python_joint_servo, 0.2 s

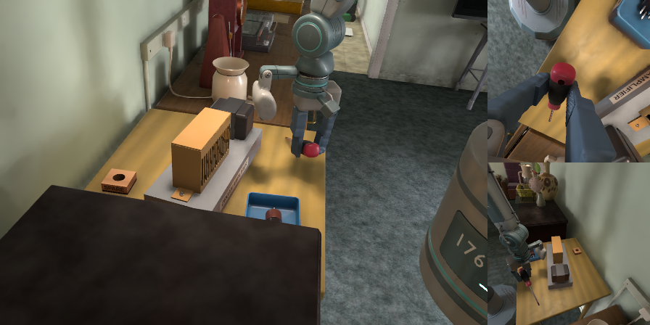R joints 61 43 121 -2 16 44, 246 -393 63, -1 -1 -100, 97 -23 0, 32. Torso joints 265. Base. Camera 672 227 519, -36 -75 -56, -92 39 7
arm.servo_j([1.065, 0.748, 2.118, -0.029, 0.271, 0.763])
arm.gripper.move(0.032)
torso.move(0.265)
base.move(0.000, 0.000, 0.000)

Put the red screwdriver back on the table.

arm.servo_j([1.058, 0.791, 2.117, -0.007, 0.235, 0.749])
arm.gripper.move(0.027)
